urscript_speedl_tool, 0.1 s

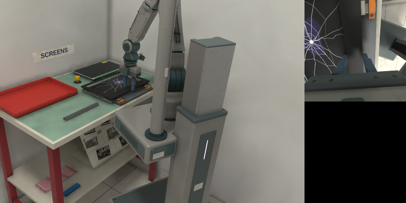R -75 626 1394, 0 100 1, 81 1 -58, 41. Base. Camera 669, 3 45 89, 100 -8 0

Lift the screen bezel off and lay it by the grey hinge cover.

speedl(in_tool([-0.092, 0.019, -0.092, 0.00, 0.00, 0.00]), a=5)
rq_move(183)
set_base([0.000, 0.000, 0.00])
